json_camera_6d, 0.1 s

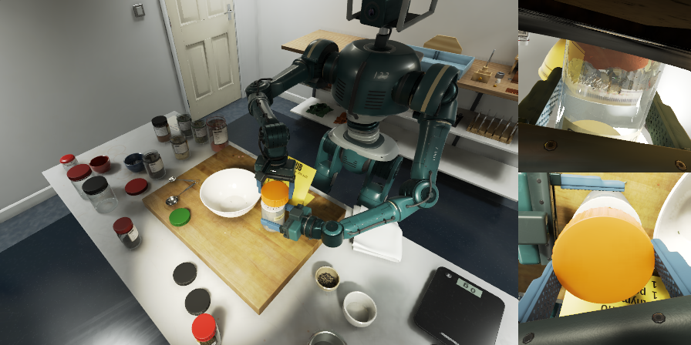R 51 59 863, 4 74 67, -96 -15 23, 85. L 40 134 919, -83 -22 52, -54 58 -62, 75. Base. Camera 809, -4 -74 -67
{"right": {"position": [0.051, 0.059, 0.863], "rotation": [-0.270, 0.653, -0.708, -0.962, -0.150, 0.228], "gripper": 0.085}, "left": {"position": [0.040, 0.134, 0.919], "rotation": [0.163, 0.787, 0.595, -0.535, 0.577, -0.617], "gripper": 0.075}, "base": [0.000, 0.000, 0.000]}

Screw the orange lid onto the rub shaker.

{"right": {"position": [0.045, 0.076, 0.866], "rotation": [-0.270, 0.648, -0.712, -0.962, -0.152, 0.227], "gripper": 0.075}, "left": {"position": [0.040, 0.134, 0.919], "rotation": [0.162, 0.786, 0.596, -0.536, 0.578, -0.616], "gripper": 0.065}, "base": [0.000, 0.000, 0.000]}
